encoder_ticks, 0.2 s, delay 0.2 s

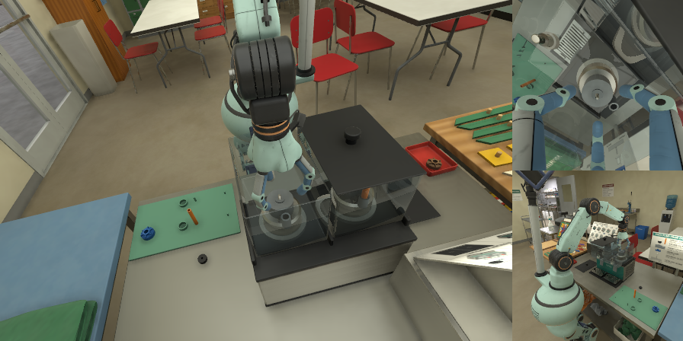R joints 8 27 82 1 63 -20, 539 -74 1023, 0 -1 -100, 98 21 0, 72, tips 0 -44 147, 38 22 147, -38 22 147. Torso joints 269. Base. Camera 868 -132 1418, -71 5 -70, 21 97 -15
2135,2355,2979,2057,2766,1820,72,0,-44,147,38,22,147,-38,22,147,269,0,0,2048

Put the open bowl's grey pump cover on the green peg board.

2135,2378,3009,2060,2710,1817,73,0,-44,147,39,23,147,-38,23,146,269,0,0,2048
